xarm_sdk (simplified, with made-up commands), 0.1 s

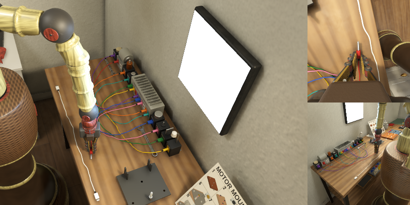R 403 -239 28, 0 0 -100, -96 27 0, 12. Base. Camera 199 -1050 1290, 37 57 -73, 90 -42 12
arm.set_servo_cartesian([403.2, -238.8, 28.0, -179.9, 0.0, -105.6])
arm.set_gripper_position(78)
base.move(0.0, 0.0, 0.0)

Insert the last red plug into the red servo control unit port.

arm.set_servo_cartesian([412.8, -228.7, 65.3, -180.0, 0.0, -105.3])
arm.set_gripper_position(0)
base.move(0.1, 0.0, 0.0)
